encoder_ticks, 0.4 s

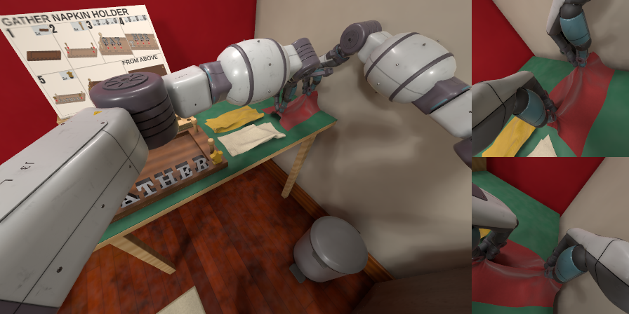R joints 100 58 -49 78 71 -67 3, 894 -498 90, 0 1 -100, 98 17 0, 0, tips 21 47 154, 30 63 155, 6 60 153. L joints 122 -10 -88 63 50 -76 70, 841 -357 59, 0 -1 -100, -99 12 0, 0, tips 20 -46 154, 30 -61 155, 6 -57 153. Torso joints 271. Base. Camera 257 -18 458, 65 -15 -75, -23 -97 0
3184,2711,1489,2939,2857,1285,2085,0,21,47,154,30,63,155,6,60,153,3431,1932,1052,2761,2615,1185,2843,0,20,-46,154,30,-61,155,6,-57,153,271,0,0,2048

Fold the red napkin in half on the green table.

3225,2678,1488,2904,2846,1249,2077,0,23,63,149,29,53,152,6,59,153,3462,1934,1066,2749,2641,1172,2824,0,22,-60,149,29,-53,151,6,-57,153,271,0,0,2048
